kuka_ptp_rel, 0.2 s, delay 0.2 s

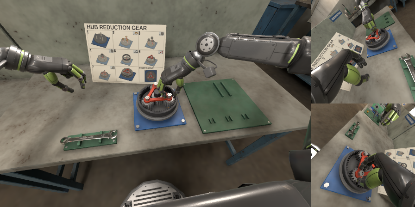R joints 107 49 -107 103 123 -53 -41, 449 -127 108, 0 0 -100, 12 99 0, 26, tips 15 26 124, 24 67 125, 6 67 125, -10 40 66, -21 39 59. L joints 61 54 -34 98 103 -83 -33, 479 222 171, 6 -17 -98, -34 93 -18, 26, tips 15 -27 124, 23 -67 126, 6 -67 125, -10 -40 66, -21 -39 59. Torso joints 349. Base. Head -9 50. Camera 98 -12 483, 63 -10 -77, -16 -99 0

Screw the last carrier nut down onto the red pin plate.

R: PTP_REL {A1 -2.28, A2 -7.52, A3 2.15, A4 -9.98, A5 2.64, A6 -15.59, A7 -20.06}
R: GRIP(25.9)
L: PTP_REL {A1 0.02, A2 0.04, A3 0.02, A4 0.09, A5 0.02, A6 -0.01, A7 0.07}
L: GRIP(25.7)
